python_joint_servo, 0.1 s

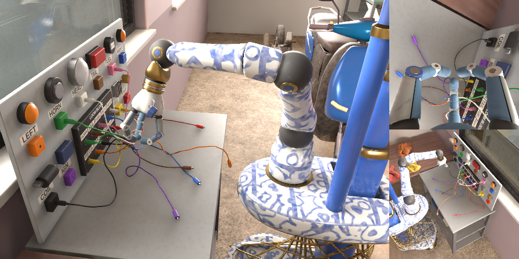R joints -78 37 -90 94 57 76 -5, 524 205 229, 27 29 -92, 95 -24 20, 15, tips 0 -16 133, 13 7 133, -13 8 133. Torso joints 420. Base. Camera 264 972 742, 11 -85 -51, -99 -13 1
arm.servo_j([-1.370, 0.637, -1.567, 1.644, 1.003, 1.319, -0.084])
arm.gripper.move(0.015)
arm.move_thumb(0.000, -0.016, 0.133)
arm.move_index(0.013, 0.007, 0.133)
arm.move_middle(-0.013, 0.008, 0.133)
torso.move(0.420)
base.move(0.000, 0.000, 0.000)

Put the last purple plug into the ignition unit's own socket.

arm.servo_j([-1.311, 0.576, -1.438, 1.722, 0.982, 1.333, -0.419])
arm.move_index(0.014, 0.008, 0.133)
